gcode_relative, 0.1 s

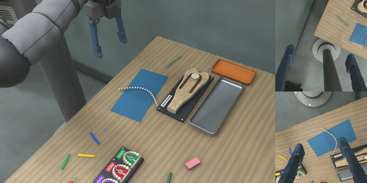R 391 -146 208, 0 0 -100, 46 89 0, 86. L 458 180 316, 0 0 -100, 0 -100 0, 124. Camera 732 -738 697, -28 63 -73, 94 33 -8

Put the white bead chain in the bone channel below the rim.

T1 G91 G1 X0.9 Y-0.4 Z-8.6 A0.0 B0.1 C-9.0 S74.1
